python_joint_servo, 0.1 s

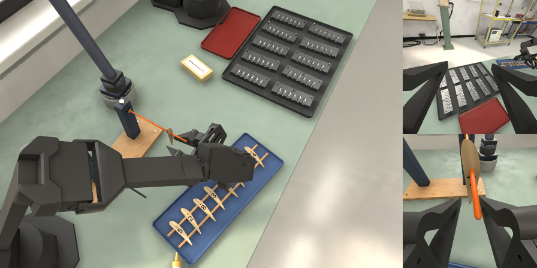R joints 41 36 83 45 104 41, 253 -119 94, -86 17 -49, 16 99 6, 26. L joints -70 -43 131 72 103 91, 269 492 334, 79 -53 -31, -53 -84 6, 66. Camera 448 -393 714, -21 46 -87, 91 41 0
right.servo_j([0.711, 0.620, 1.454, 0.786, 1.815, 0.723])
right.gripper.move(0.026)
left.servo_j([-1.218, -0.756, 2.293, 1.253, 1.803, 1.597])
left.gripper.move(0.066)

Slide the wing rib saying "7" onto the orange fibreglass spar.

right.servo_j([0.705, 0.628, 1.433, 0.779, 1.828, 0.733])
